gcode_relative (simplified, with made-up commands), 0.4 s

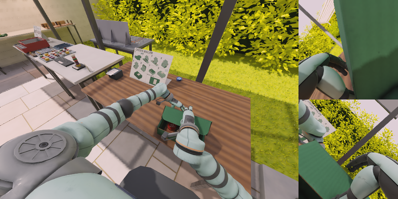R 418 10 209, 52 3 -86, 85 5 52, 69, tips 12 -2 104, 18 80 105, 3 79 105. L 554 48 59, -6 -31 -95, 2 95 -31, 50, tips 13 -8 105, 18 -71 105, 3 -70 105. Base. Head 26 42. Camera 109 36 620, 61 32 -72, 43 -90 -3

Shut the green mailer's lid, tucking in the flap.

T1 G91 G1 X7.9 Y-0.4 Z15.0 A-0.6 B9.9 C-1.1 S72.9
T1 M100 (thumb) 1.3 0.1 0.0
T1 M100 (index) 0.0 1.2 0.1
T1 M100 (middle) 0.0 1.3 0.0
T2 G91 G1 X0.0 Y0.0 Z0.0 A0.0 B0.0 C0.0 S49.8
